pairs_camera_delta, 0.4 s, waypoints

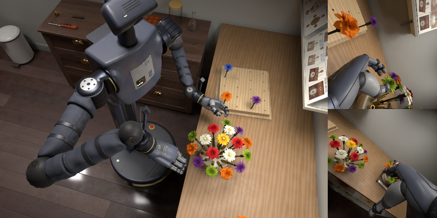R 11 180 878, 1 54 84, 98 16 -11, 96, tips 15 -12 123, 21 106 124, 4 106 125, -13 107 122, -28 104 102. L 306 25 1279, 33 67 -66, -89 -2 -46, 28, tips 15 -25 124, 24 -68 125, 6 -68 125, -10 -40 66, -21 -39 59. Base. Camera 2076, -1 -54 -84

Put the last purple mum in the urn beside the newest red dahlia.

R: position x=+1 y=+0 z=+0 rotation rx=+0.0 ry=-0.1 rz=+0.2 thumb thumb_x=+0 thumb_y=+0 thumb_z=+0 | L: position x=+49 y=-75 z=-24 rotation rx=+8.5 ry=+6.6 rz=-8.6 grip=+1 thumb thumb_x=+0 thumb_y=+0 thumb_z=+0 index index_x=+0 index_y=+0 index_z=+0 middle middle_x=+0 middle_y=+0 middle_z=+0 ring ring_x=+0 ring_y=+0 ring_z=+0 little little_x=+0 little_y=-1 little_z=-1 | base forward=+0 left=+0 turn_left=+0.0
